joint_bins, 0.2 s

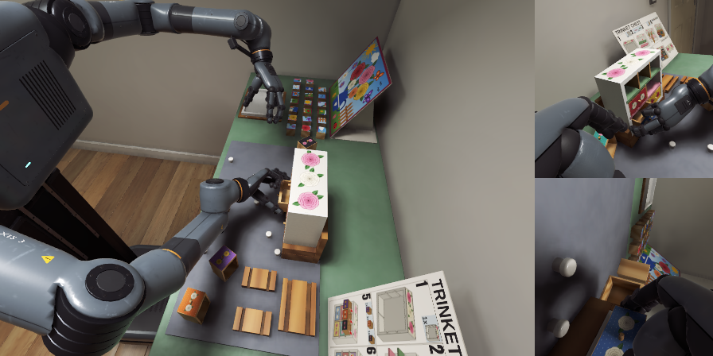R joints 60 27 -103 83 -32 -40 49, 580 99 89, 86 -8 -50, 10 100 0, 96, tips 17 -12 122, 29 101 125, 6 105 125, -13 40 66. L joints 13 75 -11 106 110 -67 -16, 502 302 240, -27 -32 -91, -76 65 0, 96, tips 17 11 123, 29 -101 125, 6 -106 124, -13 -40 66. Torso joints 747. Base. Camera 547 -357 719, -1 64 -77, 100 4 2

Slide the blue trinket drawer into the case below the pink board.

127 128 128 132 129 124 126 255 128 128 128 128 128 128 128 128 128 128 128 129 128 128 128 128 128 128 128 255 128 128 128 128 128 128 128 128 128 128 128 128 128 128 128 128
